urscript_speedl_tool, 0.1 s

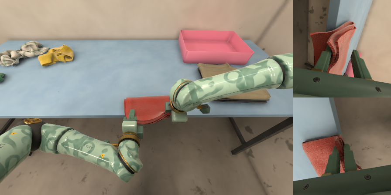R 114 452 287, 2 95 31, 1 31 -95, 10. L -59 451 273, -2 37 93, 1 -93 37, 40. Base. Head 0 50. Camera 487, 0 77 64, 100 0 0

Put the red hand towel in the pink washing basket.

speedl(in_tool([0.000, 0.000, 0.000, 0.00, 0.00, 0.00]), a=5) # right
rq_move(244) # right
speedl(in_tool([-0.005, 0.014, 0.001, 0.00, 0.00, 0.00]), a=5) # left
rq_move(156) # left
set_base([0.000, 0.000, 0.00])
set_head([0.00, 0.00])
